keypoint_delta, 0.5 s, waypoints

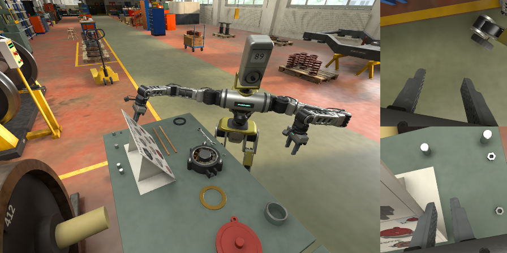R -354 625 945, -37 91 -20, -48 0 88, 20. L 554 653 716, 1 100 0, -10 0 100, 50. Base. Camera 774, 0 58 82, 100 0 0

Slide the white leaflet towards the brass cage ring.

R504500491506499494501500501 L500500500500500500500500500 B500500500
